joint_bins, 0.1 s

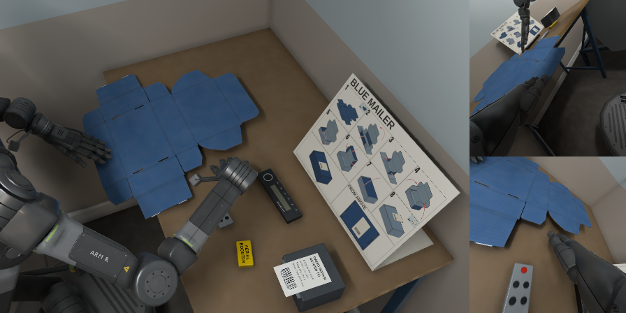R joints 29 35 -21 83 64 -75 -42, 496 -267 875, -4 -5 -100, 59 81 -6, 29, tips 56 104 74, 27 143 97, 4 153 102, -18 145 98, -40 123 85. L joints -18 52 -30 128 35 -37 -7, 241 150 821, 9 -11 -99, -62 77 -14, 30, tips 56 -104 74, 27 -143 97, 4 -155 100, -18 -147 96, -40 -121 88. Torso joints 384. Base. Camera 30 -821 1941, 41 47 -78, 75 -66 0

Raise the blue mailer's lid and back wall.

124 124 131 125 132 137 121 77 128 128 128 128 128 128 128 128 128 128 128 128 128 128 128 128 127 127 127 128 129 127 78 128 128 128 128 128 128 128 128 128 128 128 128 128 128 128 128 128 128 128
